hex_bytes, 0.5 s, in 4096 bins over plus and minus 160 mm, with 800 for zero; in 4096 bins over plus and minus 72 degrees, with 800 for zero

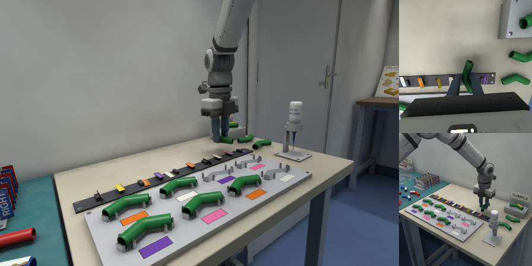R 57 180 637, 0 100 1, 77 0 63, 23. Camera 235, -1 25 97, 100 4 0

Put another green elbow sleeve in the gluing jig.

4B44C28028017FEDC7CC8
